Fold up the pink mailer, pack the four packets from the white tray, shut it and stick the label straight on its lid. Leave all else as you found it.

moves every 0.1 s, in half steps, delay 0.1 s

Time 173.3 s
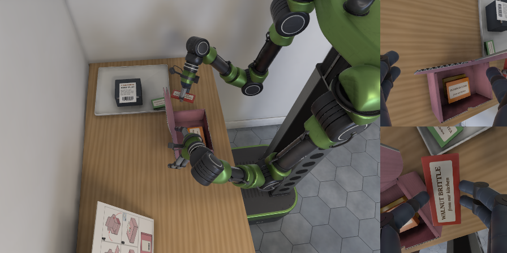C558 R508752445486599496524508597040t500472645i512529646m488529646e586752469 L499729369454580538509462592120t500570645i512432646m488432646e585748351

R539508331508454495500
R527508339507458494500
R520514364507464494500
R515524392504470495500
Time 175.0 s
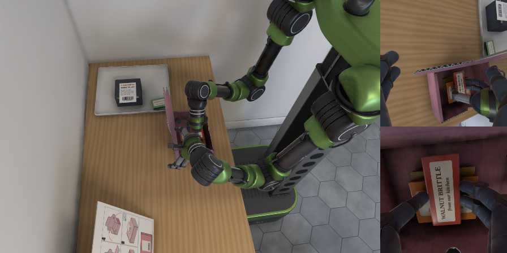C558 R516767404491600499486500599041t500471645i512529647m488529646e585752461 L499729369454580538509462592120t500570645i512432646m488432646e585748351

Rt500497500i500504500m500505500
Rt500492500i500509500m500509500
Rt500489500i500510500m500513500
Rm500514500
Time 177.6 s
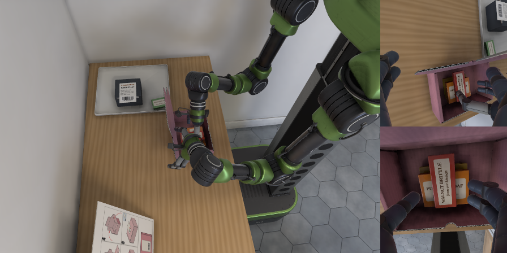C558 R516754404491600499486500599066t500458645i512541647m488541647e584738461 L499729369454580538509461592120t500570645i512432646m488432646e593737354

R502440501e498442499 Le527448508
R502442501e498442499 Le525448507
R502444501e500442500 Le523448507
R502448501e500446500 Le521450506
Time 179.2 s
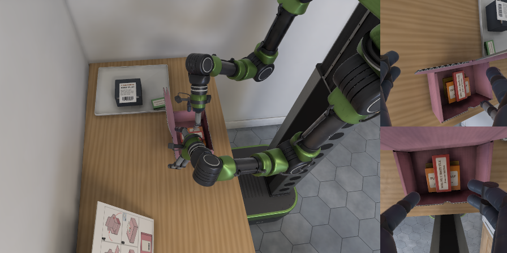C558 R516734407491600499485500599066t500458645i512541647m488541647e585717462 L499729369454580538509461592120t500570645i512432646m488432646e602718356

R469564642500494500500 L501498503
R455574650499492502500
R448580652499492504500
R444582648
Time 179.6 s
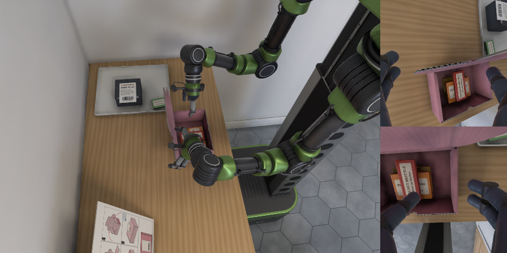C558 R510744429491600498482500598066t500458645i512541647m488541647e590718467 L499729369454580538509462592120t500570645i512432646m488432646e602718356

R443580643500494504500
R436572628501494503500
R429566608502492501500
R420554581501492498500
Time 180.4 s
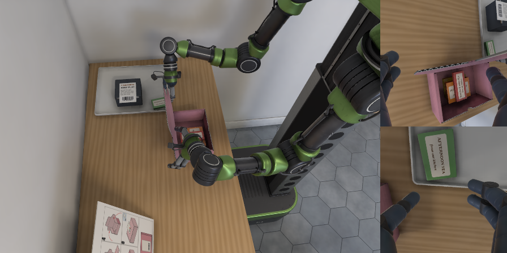C558 R488763459494600497474501597066t500458645i512541647m488541647e575715472 L499729369454580538509462592120t500570645i512432646m488432646e601718356

R457484473504496489500
R475482475504496491500
hold
hold
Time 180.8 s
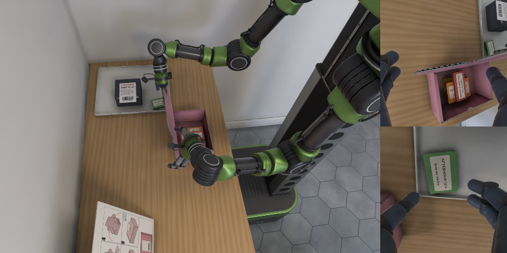C558 R481762456500600500472500596066t500458645i512541647m488541647e563711471 L499729369454580538509462592120t500570645i512432646m488432646e602718356

R501496498500500500500
hold
hold
R501516498
R501532498
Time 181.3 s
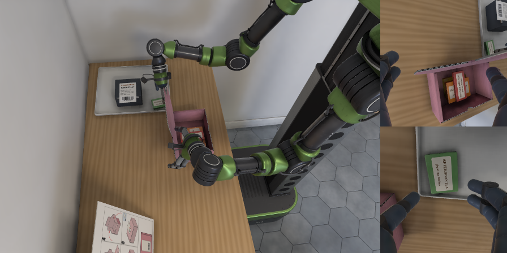C558 R481762456500600500472500596066t500458645i512541647m488541647e562711471 L499729369454580538509462592120t500570645i512432646m488432646e602718356

R500542500
R502544501
R502544501
R502542501
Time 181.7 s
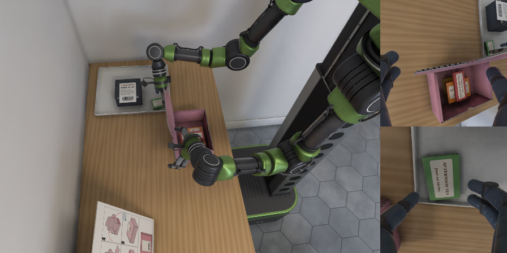C558 R480768455500600500472500596066t500458645i512541647m488541647e562711471 L499729369454580538509462592120t500570645i512432646m488432646e602718356

R498528510
R497516520
R497514520
R499516515
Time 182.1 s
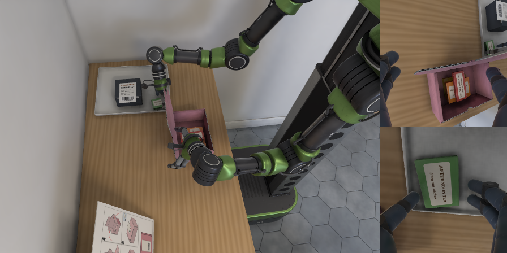C558 R480773457500600500472500596066t500458645i512541647m488541647e561711471 L499729369454580538509462592120t500570645i512432646m488432646e602718356

hold
R501508503
hold
hold
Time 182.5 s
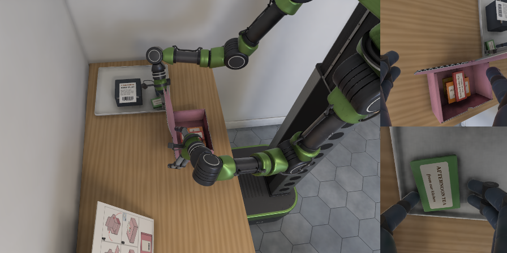C558 R480775458500600500472500596066t500458645i512541647m488541647e561710472 L499729369454580538509462592120t500570645i512432646m488432646e602718356

hold
Rt500509500i500492500m500492500
Rt500502500i500499500m500499500
Rt500507500i500495500m500494500
R503500499t500512498i500490499m500490499
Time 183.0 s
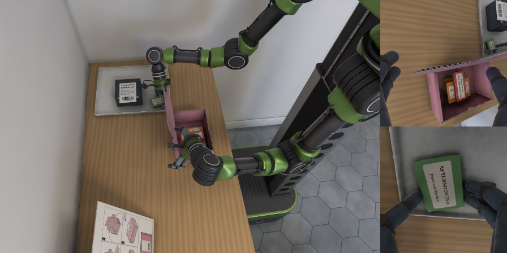C558 R480775459500600500472500596059t500462645i512538647m488538647e561710472 L499729369454580538509462592120t500570645i512432646m488432646e602718356

Rt500516497i500487498m500486498
Rt500514497i500488498m500487498
Rt500514497i500488498m500485498
Ri500488498
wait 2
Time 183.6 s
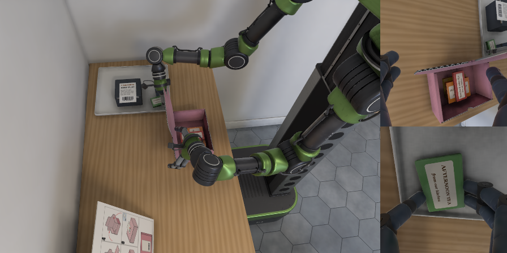C558 R480775458500600500472500596050t500467644i512533646m488535646e561710472 L499729369454580538509462592120t500570645i512432646m488432646e602718356

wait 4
R502484501
R504456501
R518438503499502504500
R545440505497506507500
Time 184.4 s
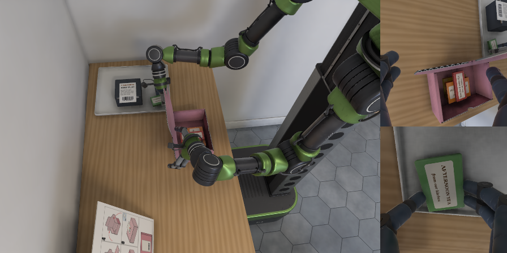C558 R480772458500600500472500596050t500467644i512533646m488534647e561711472 L499729369454580538509462592120t500570645i512432646m488432646e602718356

R577448501496508511500
R600450491493510512500
R611448472494512510500
R615444450495512507500
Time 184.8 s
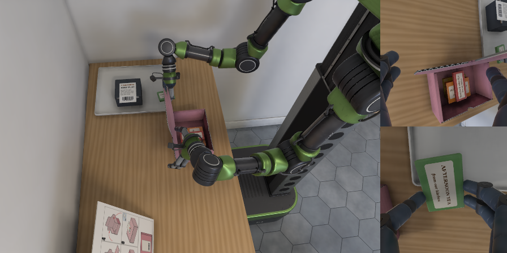C558 R491763458494600497476501597050t500467644i512533646m488534647e573715472 L499729369454580538509462592120t500570645i512432646m488432646e602718356

R606444425499510504500
R593450403500508500500
R575462381500508496500
R562474361501506492500
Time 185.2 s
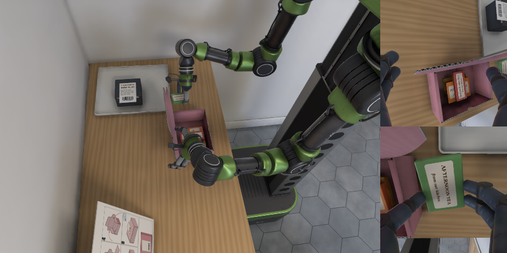C558 R507755446491600497481501598050t500467644i512533646m488534647e591718470 L499729369454580538509462592120t500570645i512432646m488432646e602718356

R552486347502506490500
R544494339502504490500
R540500346502504490500
R534504361501504492500
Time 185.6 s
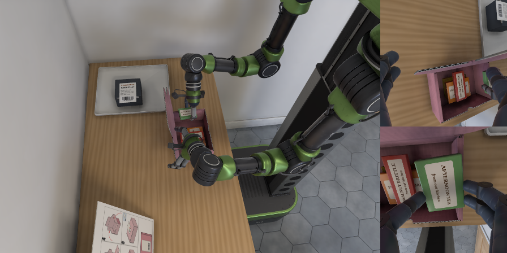C558 R514753422496600499485500599050t500467644i512533646m488534647e593719468 L499729369454580538509462592120t500570645i512432646m488432646e601718356

R526520392500502494500
R518546432
R508562467
R504562489
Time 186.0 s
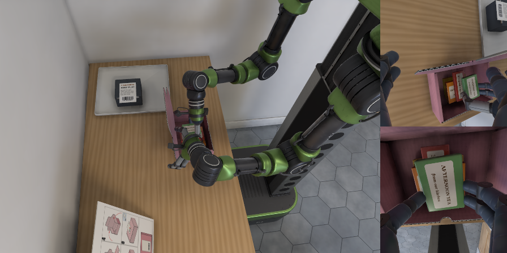C558 R518757406500600501486499599049t500467644i512533646m488534647e590718465 L499729369454580538509462592120t500570645i512432646m488432646e601718356

R501546498
R502526501
hold
hold
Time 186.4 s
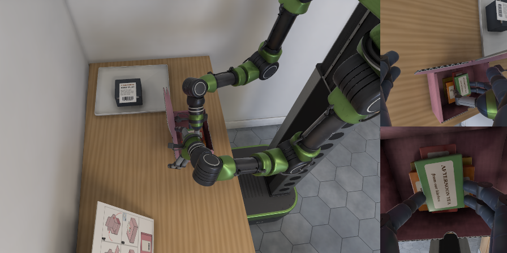C558 R518764405500600500486500599049t500467644i512533646m488534647e590718465 L499729369454580538509462592120t500570645i512432646m488432646e601718356

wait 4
R501500503
hold
hold
hold
Rt500511498i500491499m500490498
R502492501t500504500i500497500m500496500
R501458503t500499500i500501500m500501500
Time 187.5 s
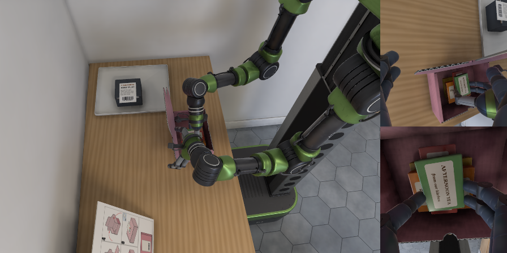C558 R518764405500600500486500599050t500467644i512533646m488534647e591718465 L499729369454580538509462592120t500570645i512432646m488432646e601718356

R497420507497500501500t500498500i500502500m500502500 L501500503
R483406534489498506500t500497500i500503500m500503500 L500500504501500498500
R465410564480496512500t500496500i500504500m500504500 L499500508500502496500
R446420597471494519500t500487500i500512500m500511500 L498500510
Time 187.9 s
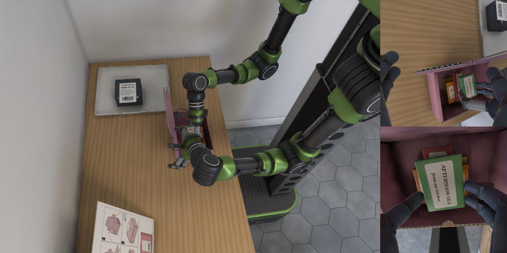C558 R518757406499600499485501599054t500465645i512535647m488536647e590718465 L499729369454580538509461592120t500570645i512432646m488432646e601718356

R432422617465492523500t500480501i500519500m500519500 L497502514498502493500
R429430618465490525500t500477501i500525500m500523500 L497502514498502493500
R433436607465490523500t500477500i500520500m500522499 L497502514498504493500
R439448586471492521500i500515499 L498502510
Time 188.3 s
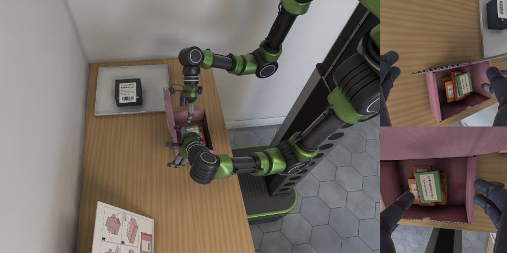C558 R508743422488597480481517597090t500447646i512553647m488553647e591718468 L498730371457582538508462592120t500570645i512432646m488432646e600717356

R443456564474492518500 L499502508500502496500
R444464541476492517500m500503500 L500500506500502496500
R445468522477492515500i500502500 L499500508500502496500
R448472502478492513500 L497500507500502496500
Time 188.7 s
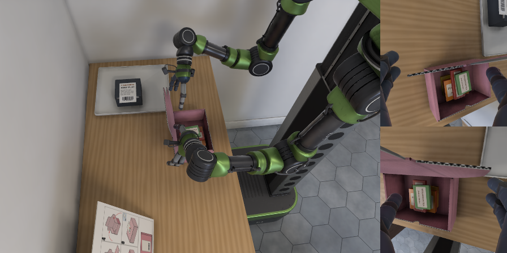C558 R499736433481592466474529592118t500432645i512567646m488567646e586718470 L498730372460583538508462592120t500570645i512432646m488432646e598717356

R453474488480492512500 L498502506
R467482485486494510500
R482490491492496505500 L501500503501500498500
R495494496
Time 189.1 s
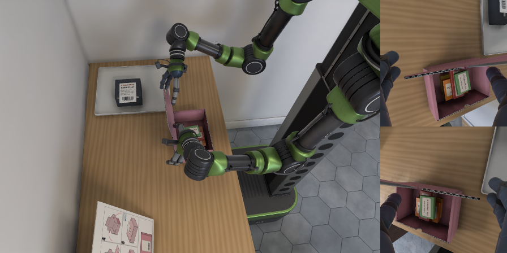C558 R490731433476585454467538587120t500431645i512568646m488568647e580717471 L497731373462584538508462592120t500570645i512432646m488432646e596717356

hold
hold
hold
R502502501t500509500i500491500m500492500 L503502499t500490500i500509500m500509500
R504506501t500512500i500488500m500488500 L505506498t500487500i500513500m500513500
